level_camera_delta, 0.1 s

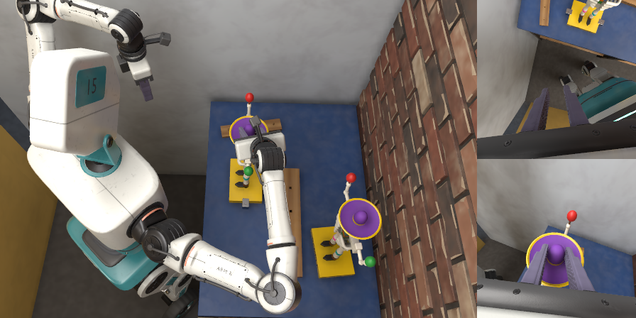R 43 1088 630, -17 68 71, 97 0 23, 35. L -255 1017 716, 0 100 0, 39 0 -92, 30. Base. Camera 1474, 1 90 44, 100 -1 0

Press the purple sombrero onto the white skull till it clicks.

R500514500498500500466 L501500501500500500500 B500500500
